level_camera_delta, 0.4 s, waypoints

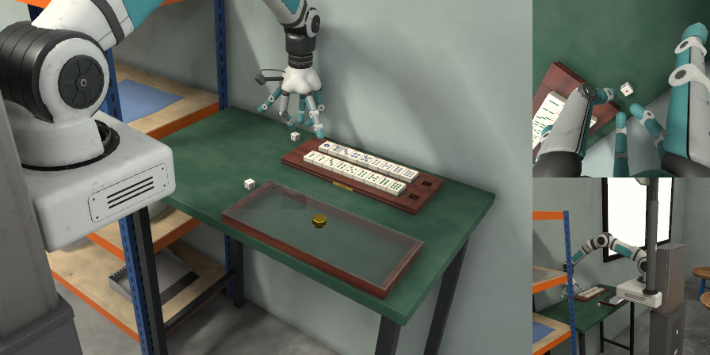R 89 556 1187, 2 100 -2, 76 0 65, 30, tips 0 -23 146, 109 -35 133, 13 18 146, -14 18 146, -112 -37 130. Base. Camera 612, 0 52 85, 100 -1 0

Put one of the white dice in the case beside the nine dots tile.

R492514512500500500499i505498495m500501500r500500499l499500499 B500500500
